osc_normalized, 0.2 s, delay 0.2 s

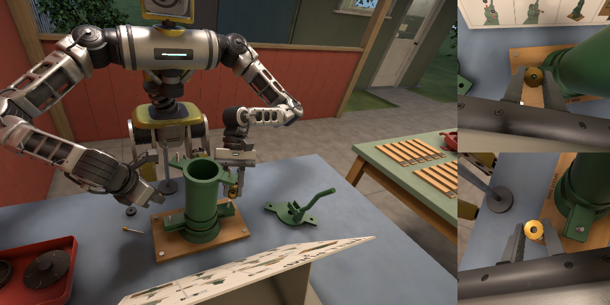R 396 -114 96, -28 50 -82, 87 48 0, 27. L 457 85 116, 55 -18 -82, -31 -95 0, 27. Base. Camera 846 -137 570, -73 36 -58, 37 92 11

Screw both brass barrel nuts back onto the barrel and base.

[0.162, 0.042, 0.035, -0.001, -0.003, 0.421, 1.00, 0.002, 0.001, -0.009, 0.000, 0.000, 0.000, 1.00, 0.000, 0.000, 0.000]
